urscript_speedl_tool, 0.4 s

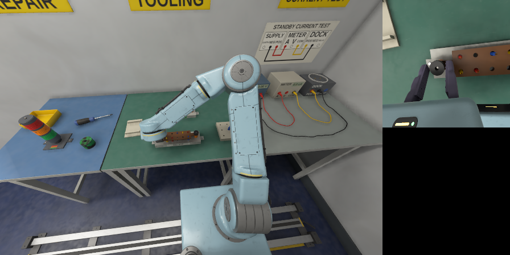R -153 518 387, -9 86 50, 98 0 18, 33. Base. Camera 584, 0 77 64, 100 0 0

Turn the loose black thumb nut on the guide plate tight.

speedl(in_tool([0.009, 0.000, 0.003, 0.12, -0.73, -0.32]), a=5)
rq_move(138)
set_base([0.000, 0.000, 0.000])
